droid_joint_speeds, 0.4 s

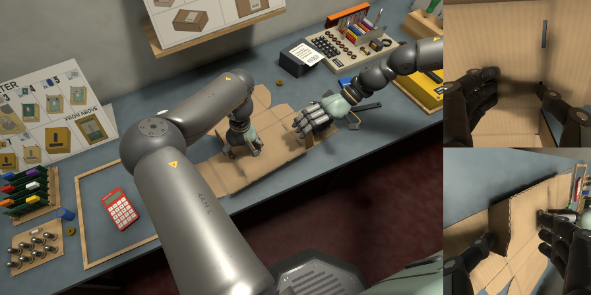R joints 87 50 -120 98 -21 25 54, 527 -113 72, 3 74 -67, 2 67 74, 61, tips 0 -40 145, 23 38 147, 0 38 147, -23 38 146. L joints 87 15 -111 75 -67 3 61, 576 92 20, 0 0 -100, 0 100 0, 53, tips 0 35 145, 23 -35 146, 0 -35 146, -23 -35 146. Torso joints 754. Base. Camera 179 243 763, 51 -11 -85, -38 -92 -11

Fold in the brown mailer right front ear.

[0.04, -0.32, 0.04, -0.15, -0.14, 0.10, -0.05, 0.53, 0.000, 0.000, 0.000, 0.000, 0.000, 0.000, 0.000, 0.000, 0.000, 0.000, 0.000, 0.000, 0.00, -0.01, 0.00, 0.00, 0.00, 0.00, 0.00, 0.55, 0.000, 0.000, 0.000, 0.000, -0.003, 0.001, 0.000, 0.000, 0.000, 0.000, -0.002, 0.000, 0.001, 0.000, 0.000, 0.000]
